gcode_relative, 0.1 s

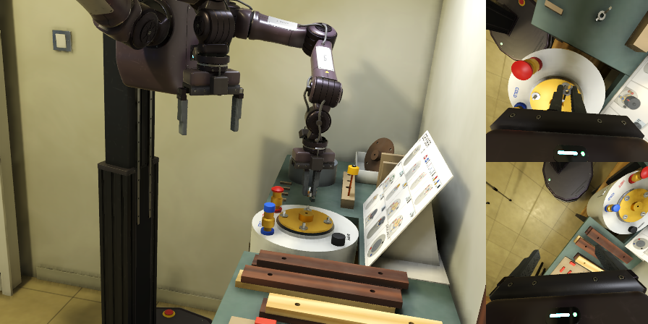R 323 -281 1158, 0 -1 -100, 58 82 -1, 110. L 443 98 915, 0 0 -100, 82 57 0, 15. Base. Camera 833 -1193 1430, -40 86 -31, 90 44 6

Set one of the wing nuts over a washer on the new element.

T2 G91 G1 X0.8 Y-3.3 Z-4.7 A-0.1 B-0.2 C0.6 S0.2
